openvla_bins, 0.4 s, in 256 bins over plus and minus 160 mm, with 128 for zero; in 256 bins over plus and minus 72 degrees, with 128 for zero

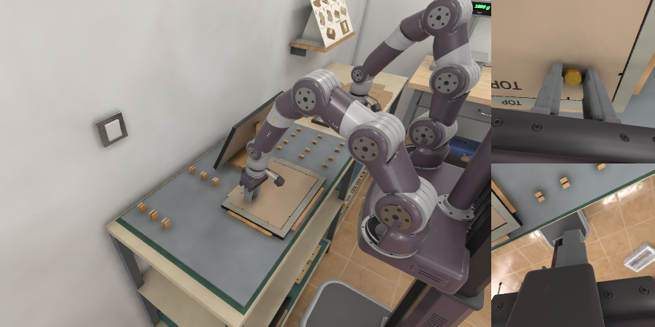R 400 -131 1107, 0 79 62, 78 -39 50, 0. L 20 115 1017, -10 73 68, -67 45 -59, 28. Base. Camera 758, 0 -79 -62

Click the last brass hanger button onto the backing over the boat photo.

128 128 128 128 128 128 0 128 120 123 122 132 122 76 128 128 128
